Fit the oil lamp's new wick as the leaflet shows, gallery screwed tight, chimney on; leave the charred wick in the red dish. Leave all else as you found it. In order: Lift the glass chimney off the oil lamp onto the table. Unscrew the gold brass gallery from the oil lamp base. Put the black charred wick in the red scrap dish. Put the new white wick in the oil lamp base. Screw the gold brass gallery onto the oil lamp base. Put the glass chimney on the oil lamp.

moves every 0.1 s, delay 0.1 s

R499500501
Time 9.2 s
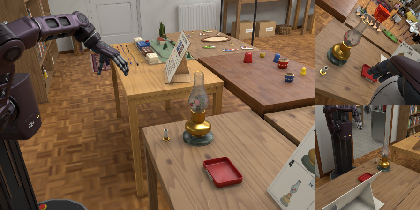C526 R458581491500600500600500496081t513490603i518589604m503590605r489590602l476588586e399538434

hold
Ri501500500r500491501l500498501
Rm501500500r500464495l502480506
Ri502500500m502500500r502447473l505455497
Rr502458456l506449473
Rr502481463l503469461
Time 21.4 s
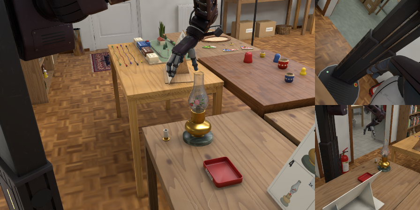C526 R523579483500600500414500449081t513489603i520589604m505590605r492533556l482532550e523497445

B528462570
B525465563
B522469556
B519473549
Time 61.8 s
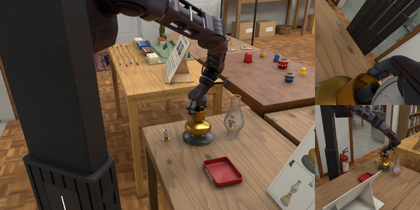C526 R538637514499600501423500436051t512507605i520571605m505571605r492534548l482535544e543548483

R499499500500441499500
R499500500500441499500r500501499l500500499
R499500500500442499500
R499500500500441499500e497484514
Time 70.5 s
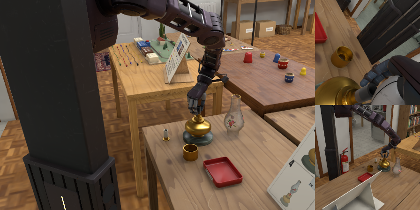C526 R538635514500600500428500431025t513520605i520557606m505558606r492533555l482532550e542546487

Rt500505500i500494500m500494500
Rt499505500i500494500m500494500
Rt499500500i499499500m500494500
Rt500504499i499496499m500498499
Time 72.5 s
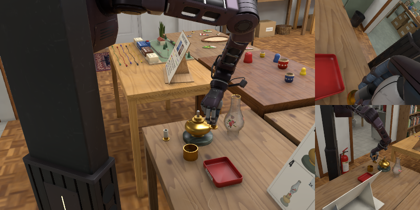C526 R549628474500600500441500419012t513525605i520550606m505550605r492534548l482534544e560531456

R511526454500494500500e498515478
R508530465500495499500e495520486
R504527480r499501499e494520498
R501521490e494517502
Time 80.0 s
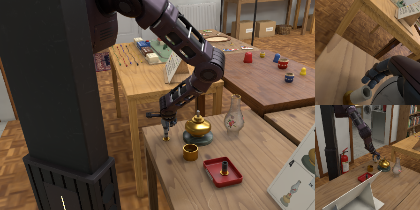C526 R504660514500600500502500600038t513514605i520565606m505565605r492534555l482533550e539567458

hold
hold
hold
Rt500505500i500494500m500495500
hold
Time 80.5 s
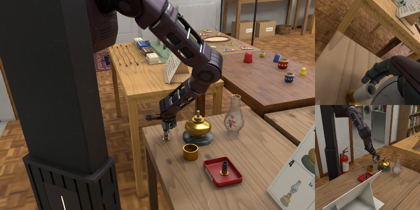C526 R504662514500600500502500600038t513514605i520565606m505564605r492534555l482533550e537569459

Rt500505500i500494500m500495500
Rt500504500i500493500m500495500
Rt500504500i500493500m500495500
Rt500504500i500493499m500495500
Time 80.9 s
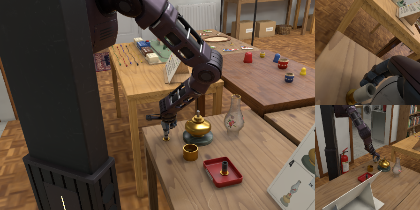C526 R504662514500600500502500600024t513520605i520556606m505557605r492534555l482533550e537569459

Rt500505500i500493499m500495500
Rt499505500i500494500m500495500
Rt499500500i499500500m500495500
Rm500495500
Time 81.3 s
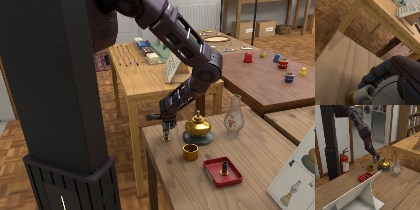C526 R504662514500600500502500600015t512523605i521550606m505551605r492534555l482533550e537569459

Rm500497500
Rt501511498i499494499m500499499l500500499
Rt502517496i499491498m500497498r500500497l500500498
Rt501512497i500493498m500498498
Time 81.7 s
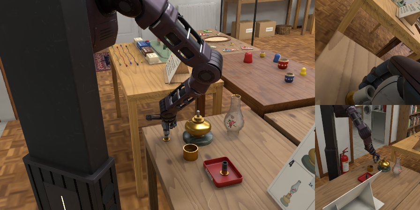C526 R504662514500600500502500600014t512523605i520550606m506549605r492534555l482533550e537568459

R499495500500498500500t501512497i499492498m499496498l501500498
R499487500500493500500t501513496i498491497m499494497r500500498l501500498
R500474501500484500500t502514496r500500498
R502462502500472500500r500500498l500500498
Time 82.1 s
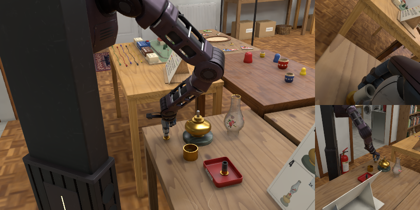C526 R504659513500600500496500600012t512525605i520550606m505549605r492534552l483533547e539567459

R506453502500462500500t503516495i498490496r500500498l500500498
R512448501500456500500t503517494m500493497r500500498
R521449501500453500500t503519494i498489496r500501498l500500498
R530452501500451500500i498488496r500501498l500501498
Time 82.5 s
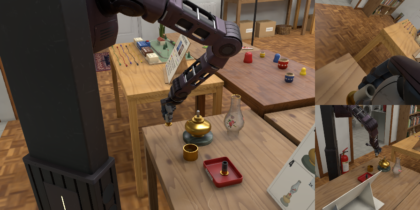C526 R507640514500600501447499585012t512525605i520550606m505549605r492534549l482533545e551550464

R540460501499452500500e510443526
R547467501499452500500r500501499e505464513
R550477499498453500500e501487505
R548487498498458499500e498506502
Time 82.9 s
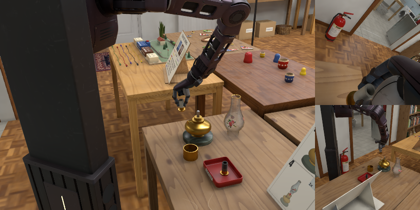C526 R523625515500600502406499535012t512525605i520550606m505549605r492535548l482534543e557528472

R540495499498470499500e496515502
R528502499499485499500e496515500
R516504500e497511499
Re499507499
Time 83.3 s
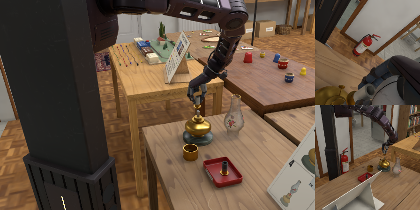C526 R538624514500600500400500501012t512525605i520550606m505549605r492535548l482534543e556531473

hold
R499499499
hold
hold
R498502500
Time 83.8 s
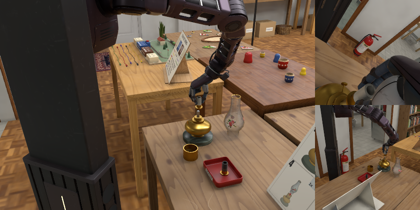C526 R539624514500600500400500501012t512525605i520550606m505549605r492535548l482534543e555533472

R498504499
R497505499i497487495r499501499l500501500
R497505499500499500500
R497506499
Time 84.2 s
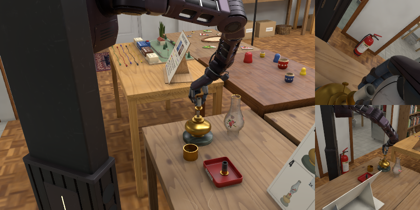C526 R539626514500600500400500501012t512525605i520550606m505549605r492536547l482534543e555534472

R498506499
R499506500
R499505500
R499505500
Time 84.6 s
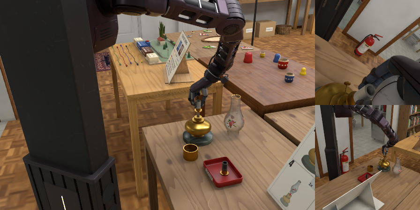C526 R538628514500600500400500500012t512525605i519550606m505549605r491536547l482535543e554536473

R499505500
R499506500
R499506499
R499506499
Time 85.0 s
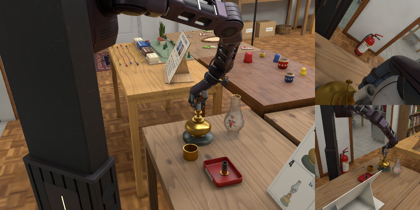C526 R538631514500600500400500500012t512525605i519550606m505549605r491536547l482535543e553538474

R499506499
R499505500
R499505500
R499506500
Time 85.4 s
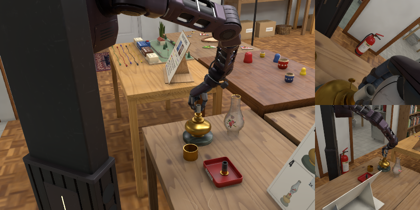C526 R538633514500600500400500500012t512525605i519550606m505549605r491536547l482535543e552540475

R498505500
R499503500
Ri498487494m500494498
R499500499
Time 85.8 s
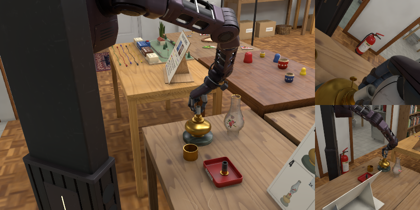C526 R538635514500600500400500500012t512525605i519549606m505549605r491536547l482535543e551542475

hold
Rt503516495i498489496m500495498
Rt501507498i499495498m500498499
Rt500499500i500501500m500501500
Rt500497500i500503500m500503500
Rt500496500i500504500m500505500
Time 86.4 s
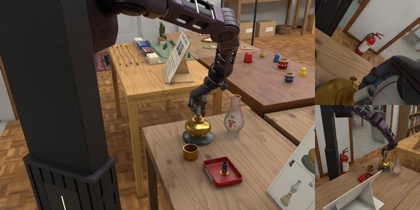C526 R538635514500600500400500500014t512523605i520550605m506550605r491536547l482535543e551542475

Rt501487500i500516500m500515500r500499503l500499502
Rt501478500i500526500m500525500l501498503
Rt501480500i500524500m500523500r500498506l501498504
Rt500488499i500513499r500500503l500500503
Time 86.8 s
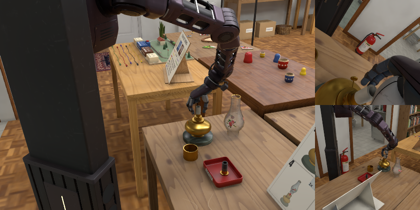C526 R538635514500600500400500500043t512511605i520566606m506566606r491535549l482534545e551542475

Rr500500503l500500502
hold
Rr500500502l500500501
Rl500500501
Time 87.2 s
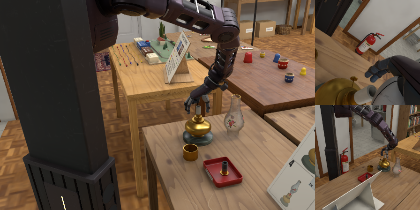C526 R538635514500600500400500500068t512499604i520579605m506579605r491535554l482533548e551542475

R499494500500499500500l500500501
R499488500500496500500r500499501l501500501
R499479500500487500500
R498472499500478500500
R496474493500474500500l500500501
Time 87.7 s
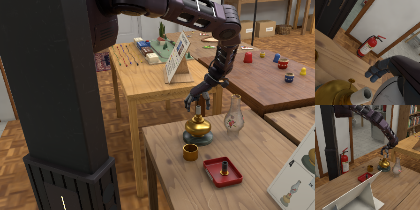C526 R538631514500600500400500493068t512499604i520579605m506579605r491534555l482533549e552538475

R493482484499473499500
R489494471499469500500e504493495
R486501460500461500500
R483509452500455500500e503502492
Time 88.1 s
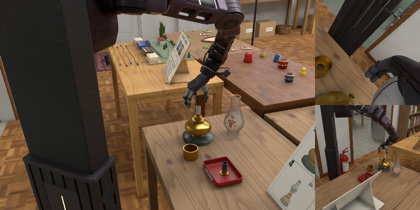C526 R537624510500600500408500461068t512499604i520579605m506579605r491534555l482533550e554532476

R482516452500452500500e499507498
R483526454499451500500e494517501
R485534460499451500500e489524506
R489538470500454500500e485530509
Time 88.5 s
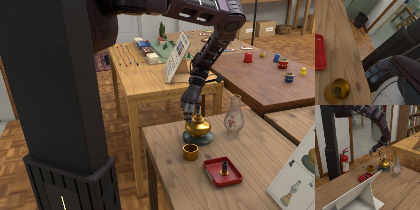C526 R530630489500600500455500411068t512499604i520579605m506579605r491534555l482533550e554535474

R493539480500459500500e482532509
R496533489500473499500e483528507
R497525495500487499500
R498514498
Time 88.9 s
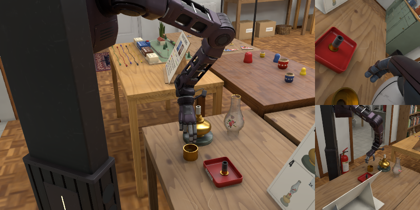C526 R528645480500600500508500400068t512499604i520579605m506579605r491534555l482533550e547547478

hold
hold
hold
R500508501500505500500
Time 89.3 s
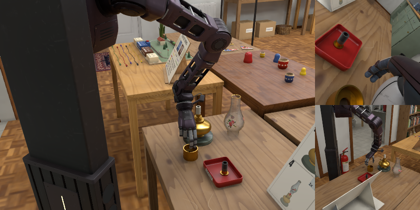C526 R527649480500600500511500401068t512499604i520579605m506579605r491534555l482533550e545549478

R500517502500510500500
R500524501500516500500
R500525501500519500500
R500522500500515500500
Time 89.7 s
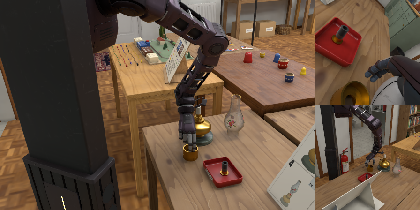C526 R527655480500600500499500400068t512499604i520579605m506579605r491534555l482533550e543554478

R499516500
R499508500
hold
R499500500
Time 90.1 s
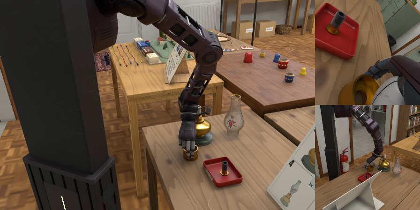C526 R528661480500600499486499401068t512499604i520579605m506579605r491534555l482533550e539559477

hold
hold
Rt500506500i500494500m500495500
hold
Rt500506500i500494500m500495500
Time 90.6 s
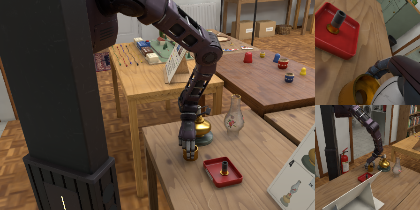C526 R528662480500600500486500401062t512502604i520576605m506577605r491534555l482533550e539559477

Rt500506500i500494500m500495500
Rt500506500i500494500m500495500
Rt500501500i500499500m500495500
Rt501505500i499498500m500498499
Rt501513500i499495500m500496499r500500498l500500498
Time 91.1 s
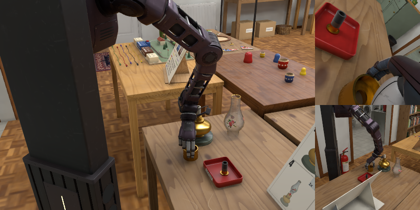C526 R528662480500600500486500401053t512505604i520571605m506572605r491534555l482533550e539559477

Rt501521499i499491500m500493499l501500498
Rt501520498i499490500m499492499r500500497
R499494500500498499500t501520498m499491499l501500498
R499485500500493499500i499489499r500500498
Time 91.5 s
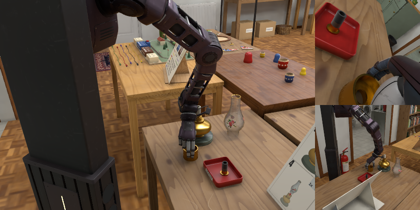C526 R528662480500600500486500401051t513508605i520571605m505572605r491534553l482533548e539559477

R499472501500483500500r500500498l500500498
R499460502500471500500r500500498l500500498
R501450505500461500500
R503445511500455500500t500519497r500501498l500501498
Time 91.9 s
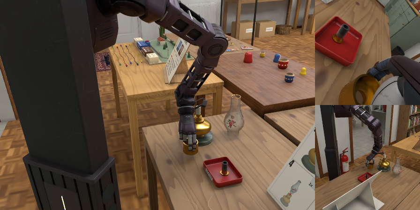C526 R528652481500600500508500400051t513508605i520571605m505572605r491533551l482533546e544552478

R506445519500452500500e509459519
R508449527499451500500e504459522
R511456536499450499500r500501498l500501499e500461522
R514464544499451499500e498464519
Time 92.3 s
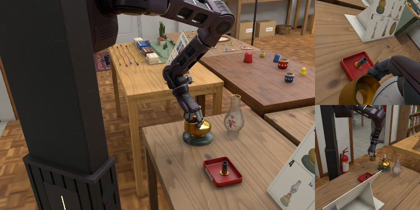C526 R530631488500600501566501425051t512507604i520571605m505572605r492534549l482534544e548535485

R515473547500453499500e496470516
R516483547500457500500e499477508
R513494540500462500500e501489501
R510503529500470499500e502501497
